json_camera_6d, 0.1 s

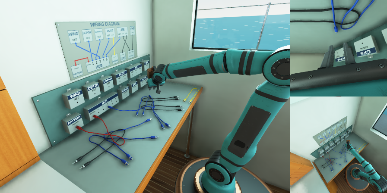R 50 -62 1105, -22 36 91, -94 19 -30, 24. Camera 531, -4 -90 -44
{"arm": {"position": [0.050, -0.062, 1.105], "rotation": [0.278, 0.915, -0.292, -0.936, 0.189, -0.298], "gripper": 0.024}}

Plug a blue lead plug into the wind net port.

{"arm": {"position": [0.048, -0.049, 1.125], "rotation": [0.225, 0.926, -0.304, -0.960, 0.158, -0.231], "gripper": 0.024}}
